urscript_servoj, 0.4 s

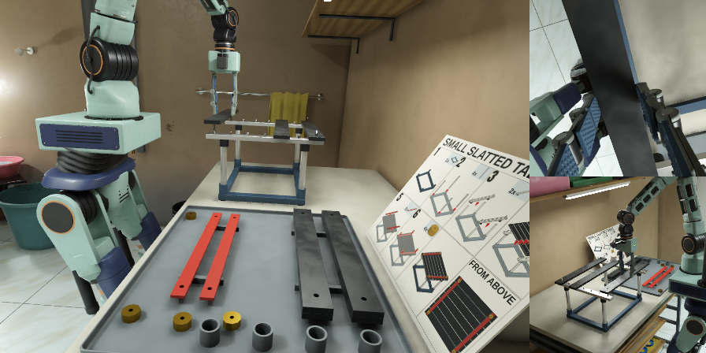R joints 23 13 71 126 -16 51 -32, 297 232 265, 1 0 -100, 100 -2 1, 46. Torso joints 418. Base. Camera 474 -890 362, -2 96 -28, 100 4 5
servoj([0.4074, 0.2286, 1.2306, 2.1956, -0.2856, 0.8865, -0.5521])
rq_move(170)
set_torso([0.418])
set_base([0.000, 0.000, 0.0000])

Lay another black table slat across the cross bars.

servoj([0.3384, 0.2764, 1.1727, 2.2208, -0.3512, 0.8389, -0.4913])
rq_move(190)
